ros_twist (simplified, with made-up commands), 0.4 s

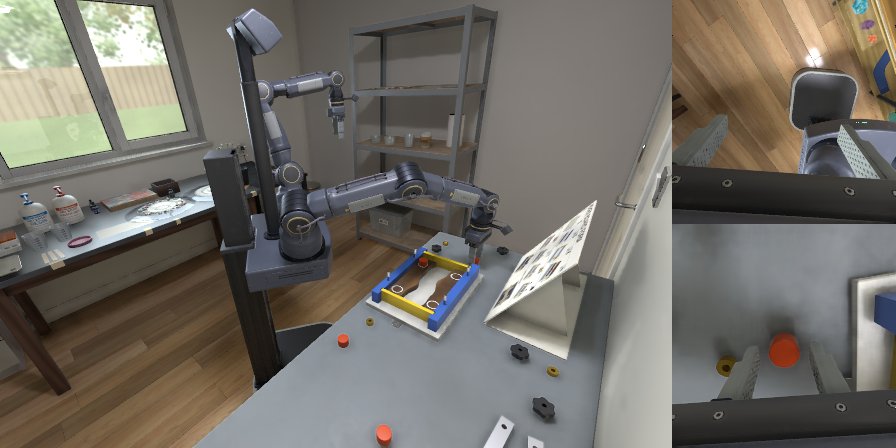R 673 -244 26, 0 0 -100, -85 -53 0, 48. L 311 319 414, 0 0 -100, 0 -100 0, 110. Base. Camera 20 -1053 653, 16 88 -44, 98 -21 -6

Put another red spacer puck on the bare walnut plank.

right_twist: {linear: {x: -0.001, y: -0.001, z: -0.021}, angular: {x: 0.00, y: 0.01, z: 0.00}}
right_gripper: {position: 0.002}
left_twist: {linear: {x: 0.000, y: 0.000, z: 0.000}, angular: {x: 0.00, y: 0.00, z: 0.00}}
left_gripper: {position: 0.110}
cmd_vel: {linear: {x: 0.000, y: 0.000}, angular: {z: 0.000}}
